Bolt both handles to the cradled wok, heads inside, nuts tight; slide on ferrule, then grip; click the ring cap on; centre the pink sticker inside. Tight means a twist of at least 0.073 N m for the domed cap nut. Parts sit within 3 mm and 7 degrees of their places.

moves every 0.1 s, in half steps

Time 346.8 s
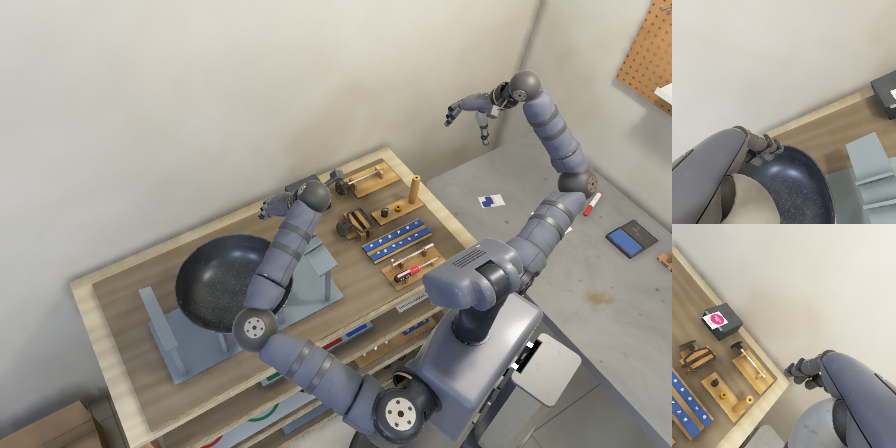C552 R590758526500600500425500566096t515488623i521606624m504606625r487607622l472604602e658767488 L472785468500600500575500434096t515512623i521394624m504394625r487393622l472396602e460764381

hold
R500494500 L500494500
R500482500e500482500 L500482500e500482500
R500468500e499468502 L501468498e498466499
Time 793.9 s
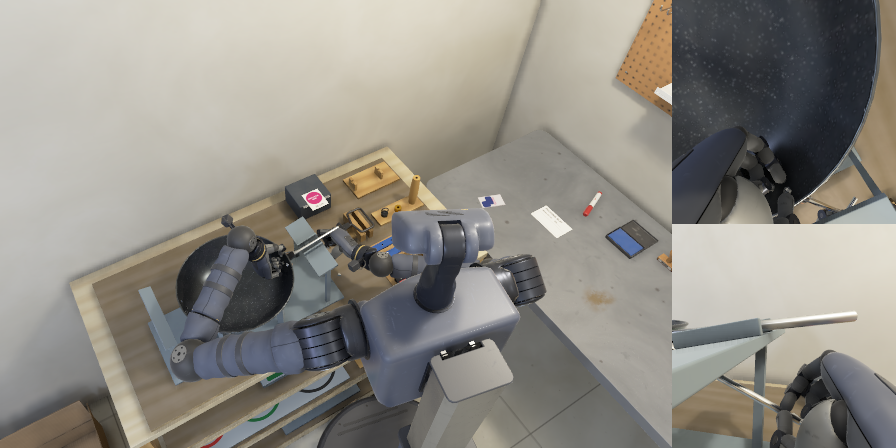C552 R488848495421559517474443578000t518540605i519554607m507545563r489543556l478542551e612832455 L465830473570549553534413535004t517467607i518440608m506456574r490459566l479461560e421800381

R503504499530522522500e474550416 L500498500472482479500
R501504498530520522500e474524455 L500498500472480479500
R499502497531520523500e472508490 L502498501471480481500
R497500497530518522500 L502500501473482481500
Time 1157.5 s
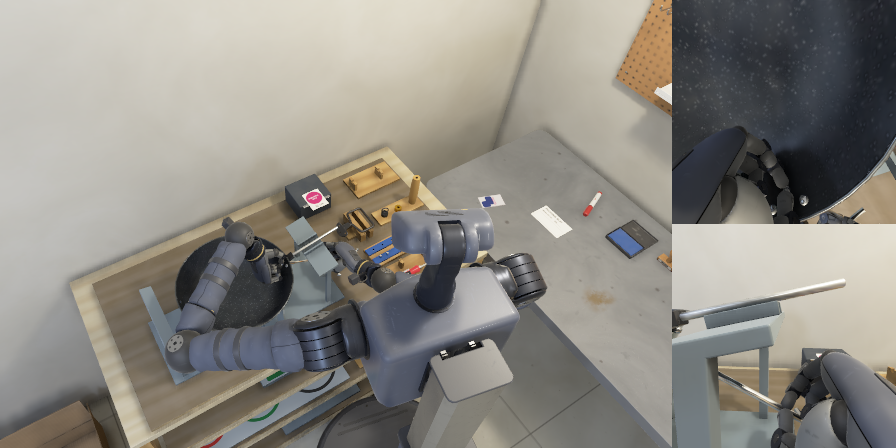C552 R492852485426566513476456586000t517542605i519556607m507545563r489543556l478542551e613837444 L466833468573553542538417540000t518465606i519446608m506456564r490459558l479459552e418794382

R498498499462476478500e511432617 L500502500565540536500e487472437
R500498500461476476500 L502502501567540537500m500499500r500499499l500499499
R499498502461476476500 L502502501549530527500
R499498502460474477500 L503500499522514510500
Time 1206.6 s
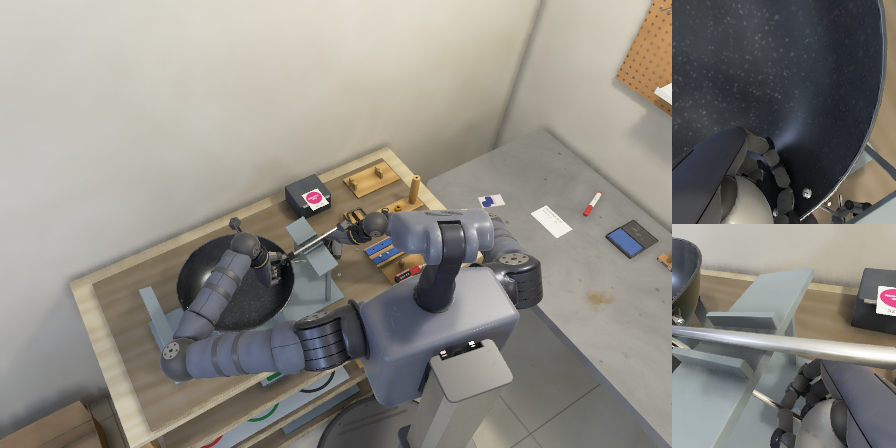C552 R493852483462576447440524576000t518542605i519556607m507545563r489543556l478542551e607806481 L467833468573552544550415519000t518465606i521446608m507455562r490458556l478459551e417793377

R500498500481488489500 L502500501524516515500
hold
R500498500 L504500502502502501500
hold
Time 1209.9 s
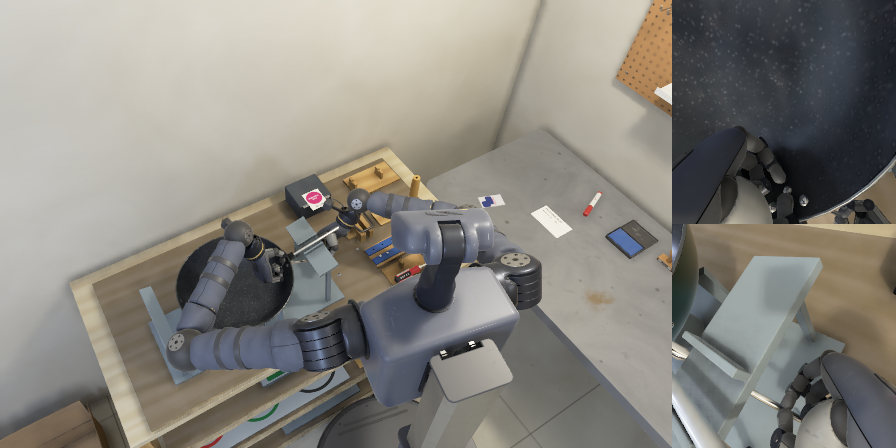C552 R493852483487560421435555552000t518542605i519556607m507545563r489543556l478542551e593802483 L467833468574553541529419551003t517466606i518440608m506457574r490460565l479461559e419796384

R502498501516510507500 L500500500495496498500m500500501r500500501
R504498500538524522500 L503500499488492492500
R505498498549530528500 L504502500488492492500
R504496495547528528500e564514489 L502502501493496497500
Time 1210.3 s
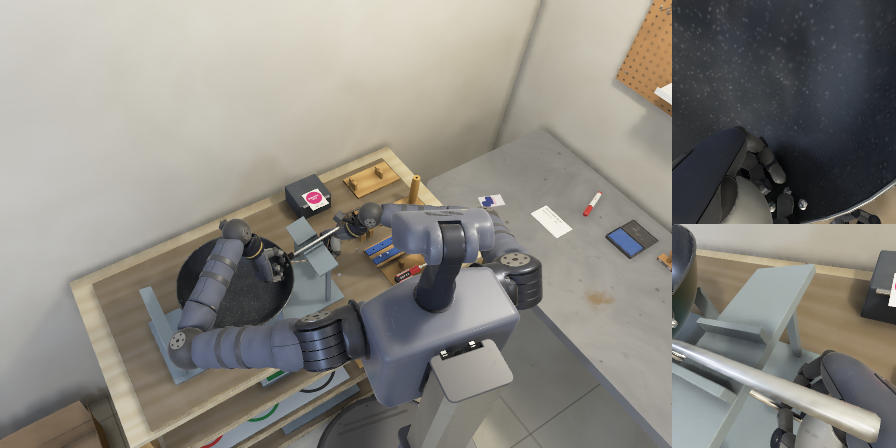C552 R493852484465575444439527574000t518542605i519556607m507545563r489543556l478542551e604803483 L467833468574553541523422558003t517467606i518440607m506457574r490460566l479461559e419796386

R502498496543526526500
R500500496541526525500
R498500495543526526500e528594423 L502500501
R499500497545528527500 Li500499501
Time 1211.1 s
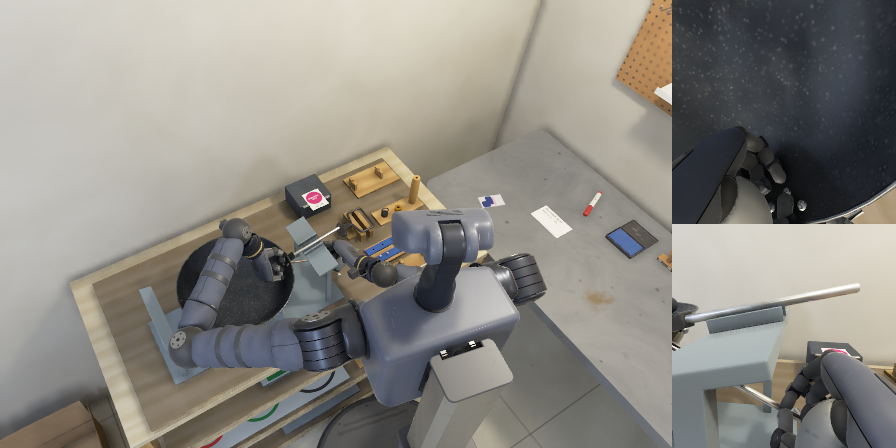C552 R492851485427567514476455586000t518542605i519556607m507545563r489543556l478542551e613834450 L467833468574553541524422558003t517467606i518440608m506457574r490460566l479461559e420796386

R496504498537522521500
R496506498528518515500 Li499499501
Re481520445
R497502501504504502500
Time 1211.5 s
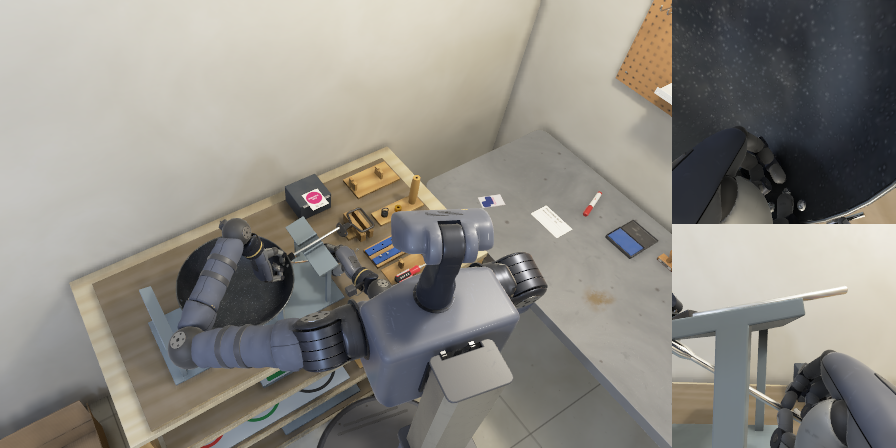C552 R492852485424557531488441580000t518542605i519556607m507545563r489543556l478542551e609842431 L467833468574553541524422558004t517467606i518440608m506457574r490460566l479461559e420796386

hold
hold
hold
L502500501499500502500
L502500501498502504500
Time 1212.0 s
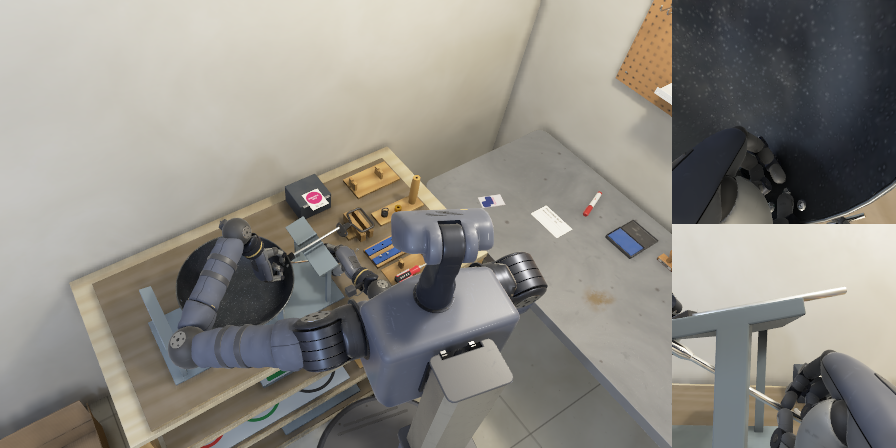C552 R492852485423556531489440579000t518542605i519556607m507545563r489543556l478542551e609842430 L467833468574554541524422558004t517467606i518439608m506457574r490460566l479461559e419796387

Lt501500500
hold
hold
L502502501498500499500
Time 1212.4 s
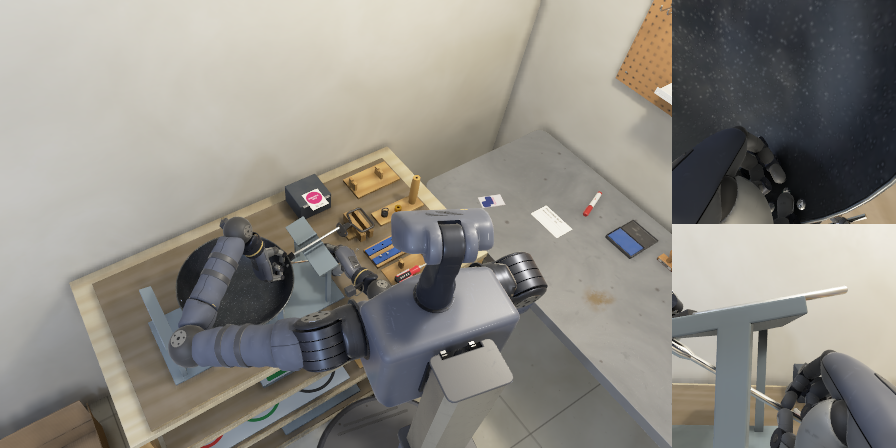C552 R491852485424556531489441580000t518542605i519556607m507545563r489543556l478542551e609842430 L467833468574555540525423559004t518467606i518439608m506457574r490460566l479461559e420796387

L504502502t500500501
R500500500
hold
Lt500501501
hold
Lt500497501i500504500
Lt500496500i501505500
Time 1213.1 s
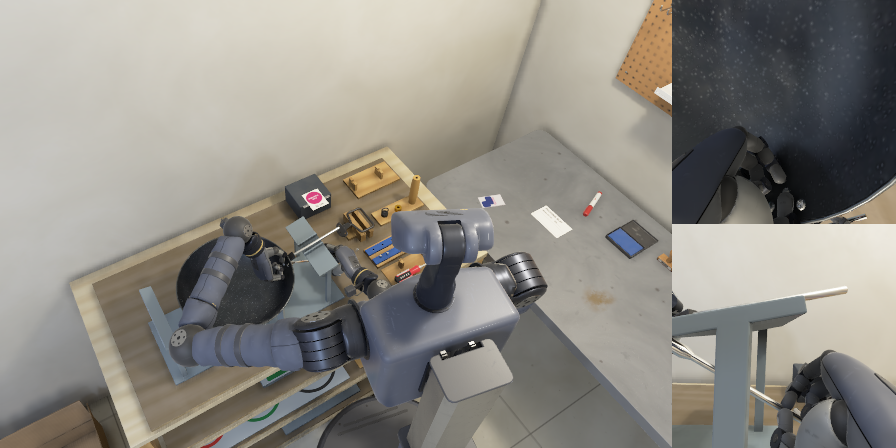C552 R492852485424557531489441580000t518542605i519556607m507545563r489543556l478542551e609842430 L467833468574555540525423559001t517465606i518441608m506457574r490460566l479461559e420796388

Li501505500
Lt500502500i501505500
Li500505499
Lt500501500i500501499
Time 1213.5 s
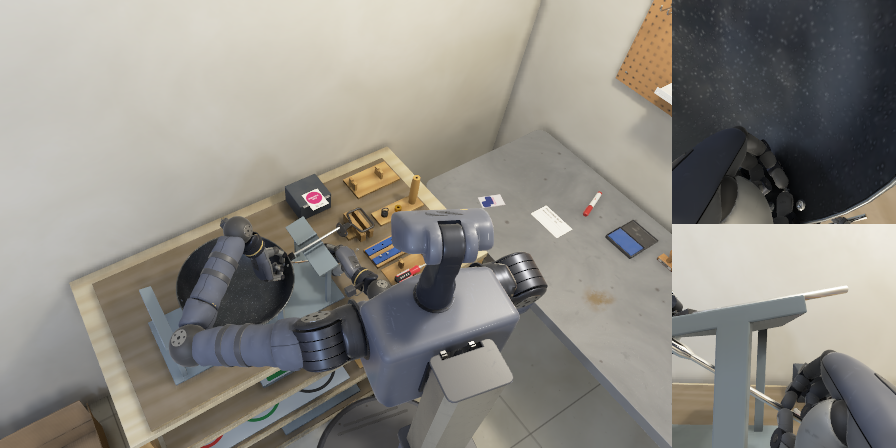C552 R492852485424557531489441580000t518542605i519556607m507545563r489543556l478542551e609842430 L467833468574555539525423559000t517466606i519446608m506457574r490460566l479461559e420796388

Rt504522486 Lt501497499i501502498m500500498r500500498l500500498
Lt501495498i501502498m500500497r500500497l501500497
Li501504498m500500497
Lm500500497r500500497l501499497
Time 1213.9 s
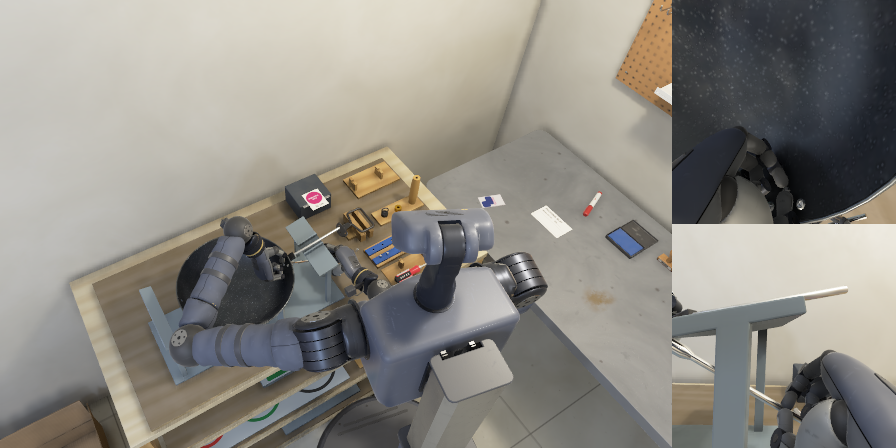C552 R492852485424556531489441580000t518542605i519556607m507545563r489543556l478542551e609842430 L467833468574555539525423559000t518465605i519445608m506456571r490460563l479461557e420796388

Lm500500497r500500497
Lm500500497l500500498
Lm500500497r500500497l500500498
hold
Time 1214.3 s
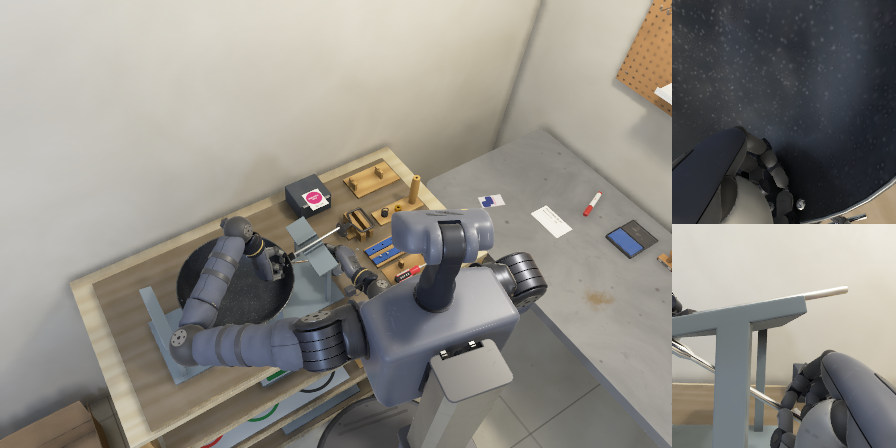C552 R492852485424557531489441580000t518542605i519556607m507545563r489543556l478542551e609842430 L467833468574555539525423559000t518465605i520445608m506456567r490460560l479460554e420796388

Lm500500497r500499497l500499498
Lt500494498i500505497m500500497l500499498
Lt501493497i501507496
Lt501492497m500499498r500499499l500499499
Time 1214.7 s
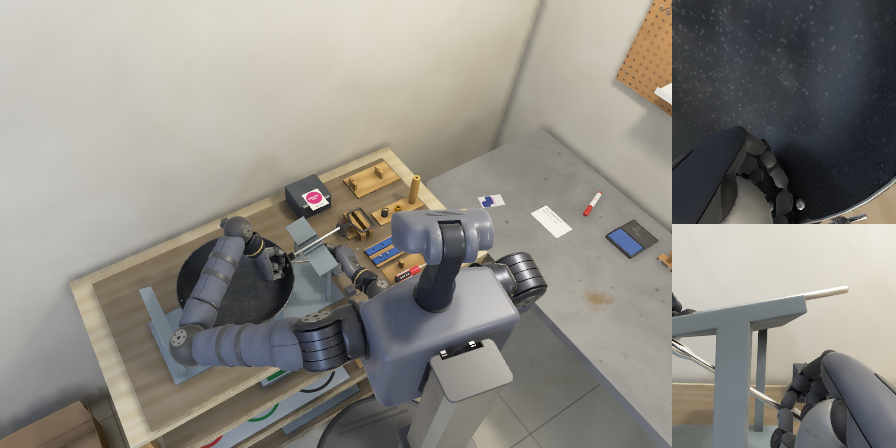C552 R491852485424557531489441580000t518542605i519556607m507545563r489543556l478542551e609842430 L467833468574555539525423559000t517465606i519445608m506456564r490459557l478459552e420796388

Li501508496l500499499
Lr499499499
Lr499499499
Lr500499499
R500500500498498499500 L502502501501502503500
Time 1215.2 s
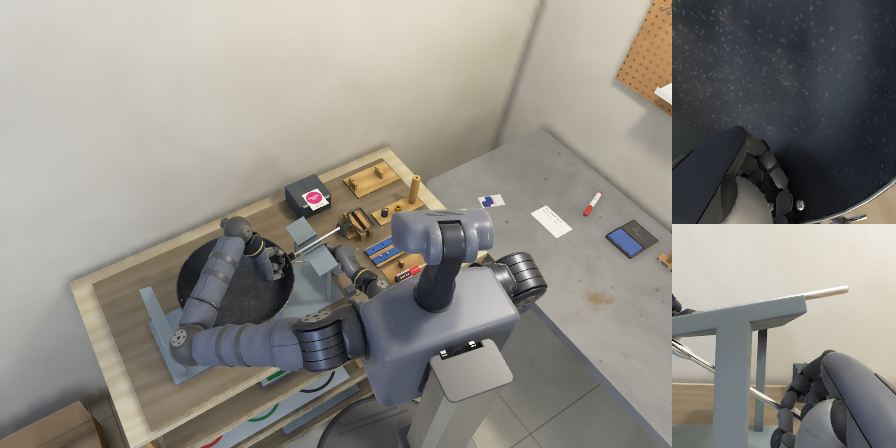C552 R492852485424557531489441580000t518542605i519556607m507545563r489543556l478542551e609842430 L467833468574555539525423559000t517465606i519445608m506455563r490458556l478458551e420796388

R499498502486492492500e514486548 L502502501514510508500
R499498502472484483500e522468593 L502502501528518517500
R499498502464478477500 L502504501537522521500
R499498502459474475500 L502504501542524523500
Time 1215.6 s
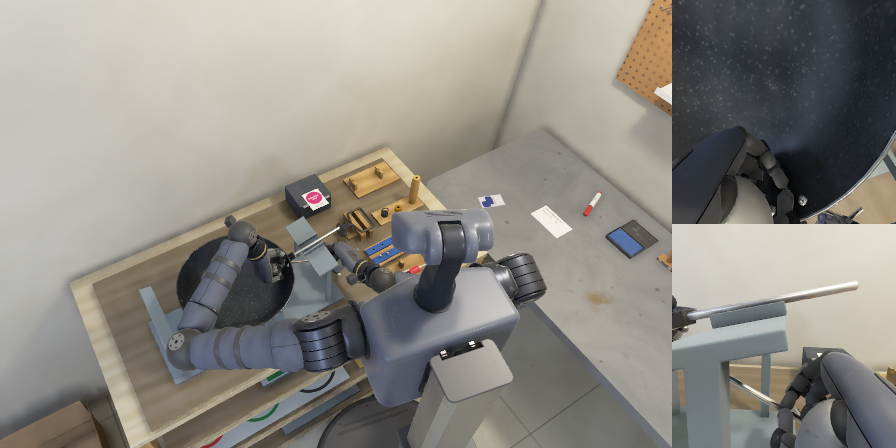C552 R492852485428568513475457587000t518542605i519556607m507545563r489543556l478542551e612837446 L467833468572555541539418542000t518465606i519445608m506455563r490458556l478458551e419795384

R497498501457472474500e508422624 L500504500543526526500
R497498501453470472500 L500502500547528528500
R499498502452470470500 L502504501541526525500
R499496502454472471500 L502502501524516515500
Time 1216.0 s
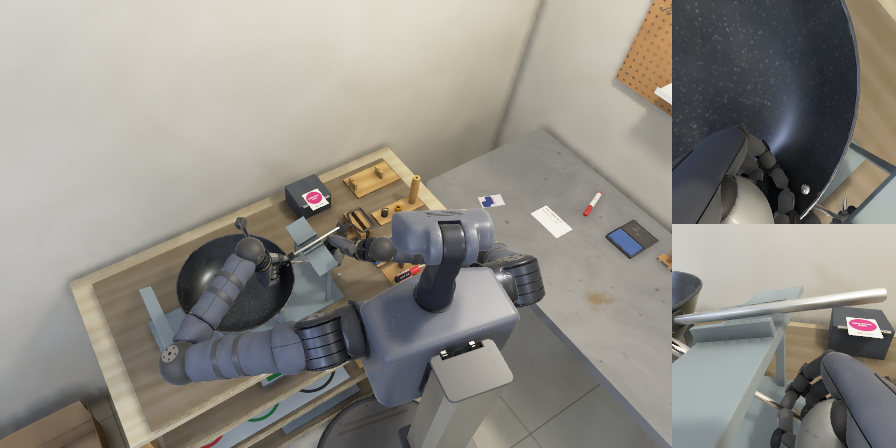C552 R492853484444579474451494587000t518542605i519556607m507545563r489543556l478542551e612819470 L467834469570555545559420506000t519465606i519446608m506455563r490458556l478458551e417792374

R499496502455472473500
R498498504453472472500
R498496505457474474500
R499496502474484484500
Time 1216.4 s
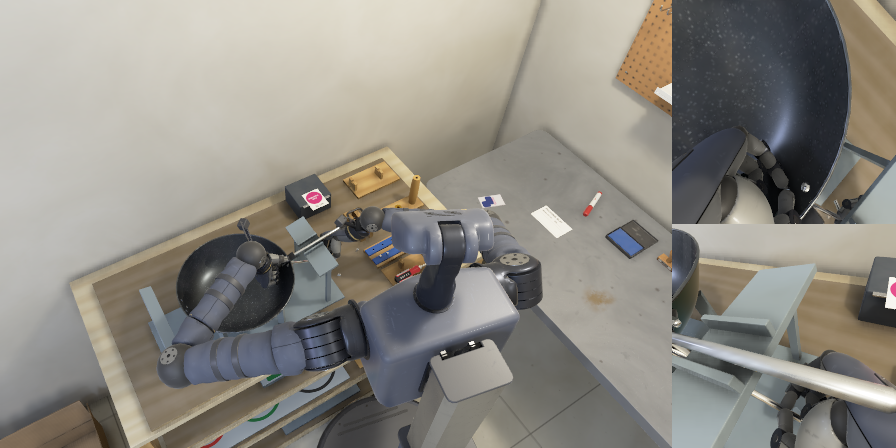C552 R493852483468573440438531572000t518542605i519556607m507545563r489543556l478542551e604804482 L467834469570555545561421502000t519464606i519445608m506455563r490458556l478458551e417792374

R499496497
R499498497
L503502499
hold
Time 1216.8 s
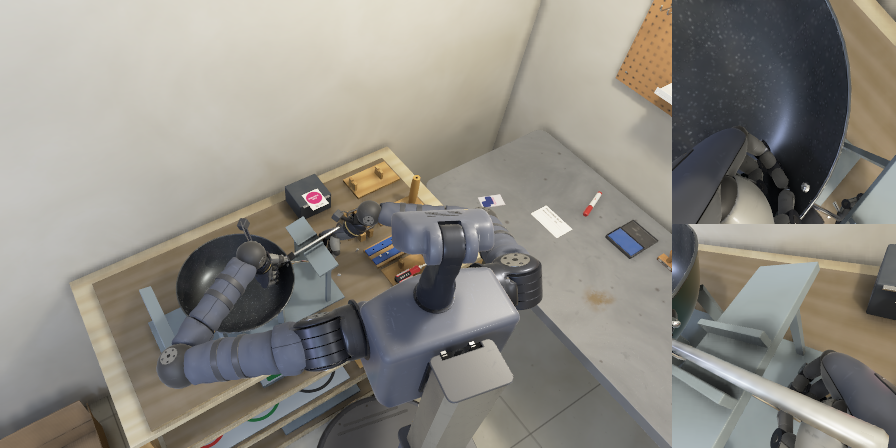C552 R493852483471572437437535569000t518542605i519556607m507545563r489543556l478542551e602803483 L467834469570555545561421502000t519464606i519445608m506455563r490458556l478458551e417792373

Lt499495497i501506496
Lt499498499i500502499
L501500498t500501500i500499500
L498500499t500502500i500497500
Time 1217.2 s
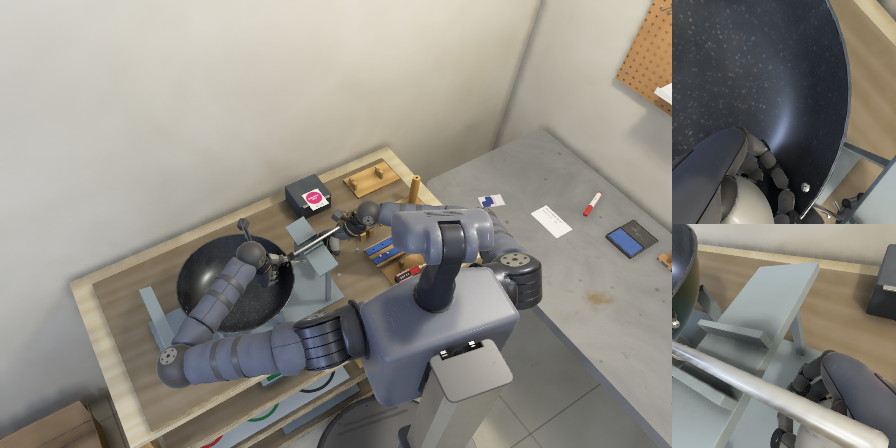C552 R493852483471572437437535569000t518542605i519556607m507545563r489543556l478542551e602803483 L467834468570555545561421502000t519465606i519445608m506455563r490458556l478458551e417792373

L498500499t500504500i499496500
Lt500505501i499495500
Lt500505501
hold
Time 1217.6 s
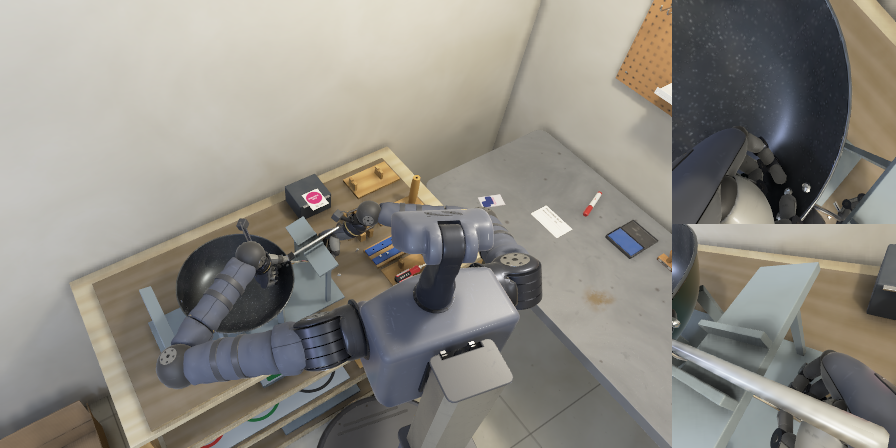C552 R493852483471572437437535569000t518542605i519556607m507545563r489543556l478542551e602803483 L466834468570555545561421502007t519469606i518440608m506455563r490458556l478458551e417792373

Lt500503500
R500500500493496497500
R499502502474484484500
R498502504458472472500 Lt500501501
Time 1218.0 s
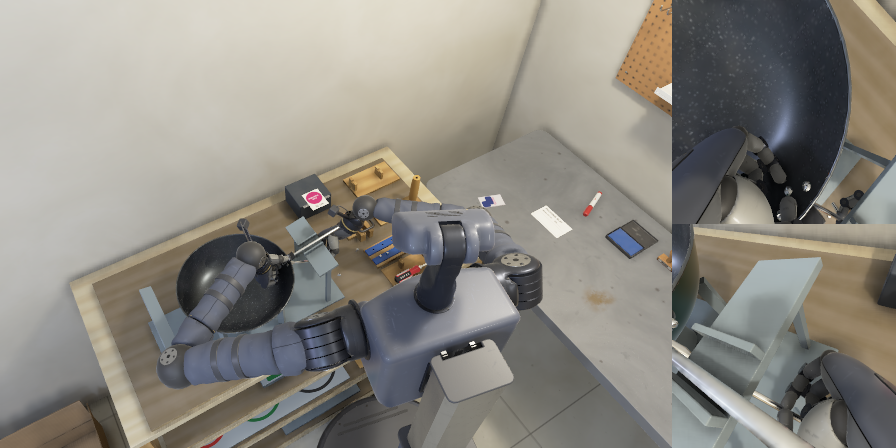C552 R493852483482565426435549559000t518542605i519556607m507545563r489543556l478542551e598803483 L466833468570555545561421502009t519471606i518440608m506455563r490458556l478458551e417792373

R498500504451470472500 Lt500500501
R497502503455474473500
R497500501465480480500
R501498498483488490500
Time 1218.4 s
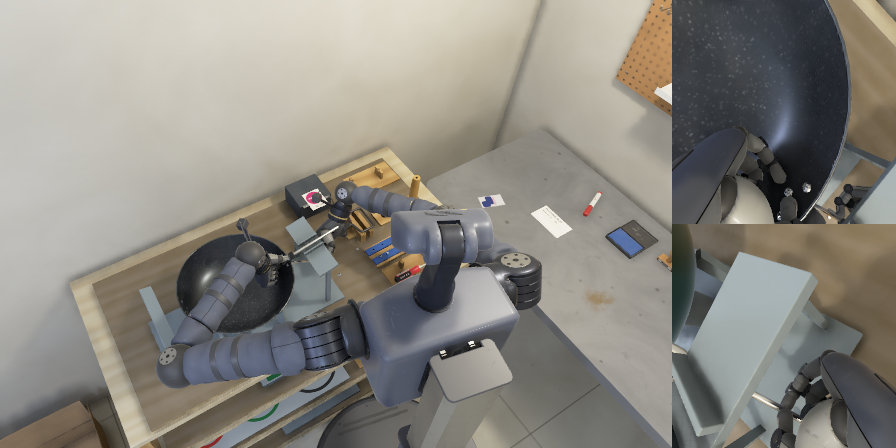C552 R494851482505541409438573529000t518542605i519556607m507545563r489543556l478542551e577799481 L466833468570555545561421502008t519471606i518440608m506455563r490458556l478458551e417792373

hold
Lt500499500
hold
L500502500505502502500t498498500i500500499m500501511r500502510l501503509
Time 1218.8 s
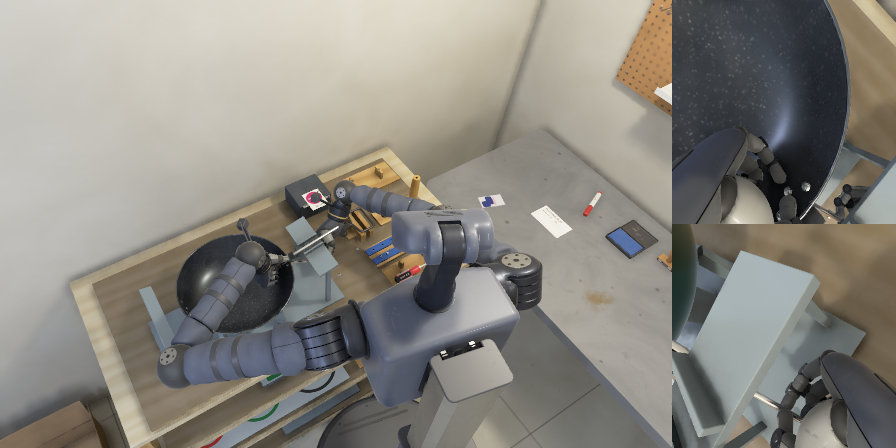C552 R494851482506540409438573528000t518542605i519556607m507545563r489543556l478542551e575799481 L466833468570555545561421501007t519470606i518440608m506455564r490458556l478458551e417791373

R502502501 L500502500514510508500t499497499i501503498m500501510r500502509l501503508
R504502502 L502500501522514514500t499495498i501505497m500500505r500501505l501501504
R507504503 L500500500526514516500t500493498i501507497m500500497r500500497l500499498
R510506507 L498500499527516514500t499500501i499497501m500500502r500500502l500500502
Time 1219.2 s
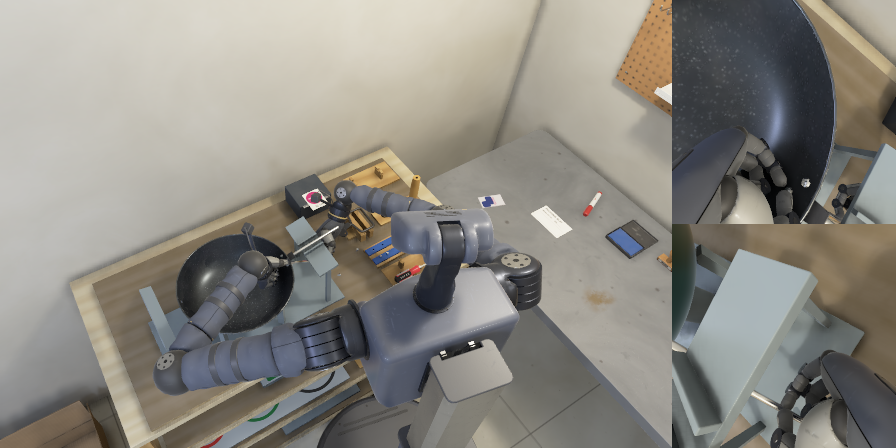C552 R494851482506541409438573528000t518542605i519556607m507545563r489543556l478542551e575799481 L466834468569554547568429482000t518464604i519445605m507457570r490460562l479460556e416790369

R514508508 L498498499527516514500t500502502r500500502l500500502
R514508508 L498496499522514514500m500500503
R514508508 L495496496m500500501r500500501l500500501
R512506508 L494496495
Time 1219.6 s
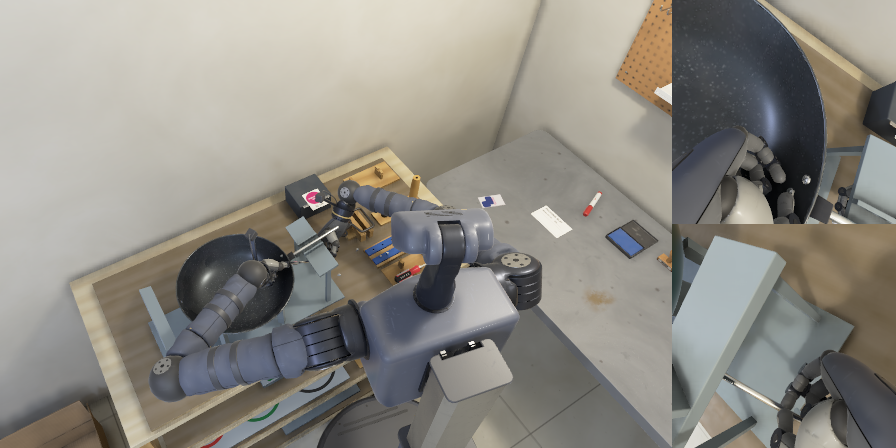C552 R497853484506541409438573528000t518542605i519556607m507545563r489543556l478542551e577800481 L465833468569554548571437468003t518466606i518439607m507457574r490460565l479461559e416787364

hold
R502500501
hold
hold
R504500502510506507500 L496498498
